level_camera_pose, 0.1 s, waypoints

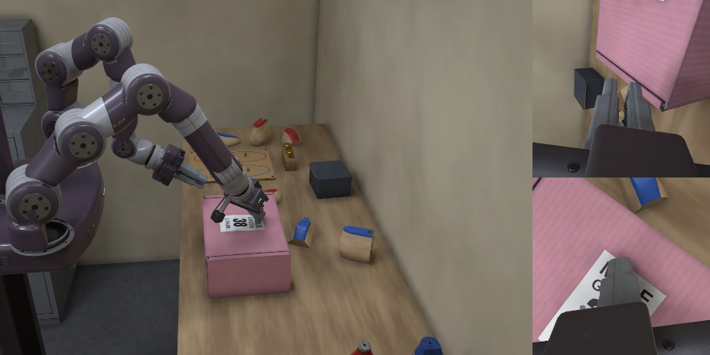R -16 813 1309, 34 83 45, 80 -1 -60, 0. L -175 764 1406, 85 52 4, -52 85 -3, 10. Base. Camera 949, 0 47 88, 100 0 0
R496703577534583545580499440000 L456691601585552504448585497010 B500500500

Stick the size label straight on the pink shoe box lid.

R496705577533583545580500440000 L455691616585553502447585499010 B500499500
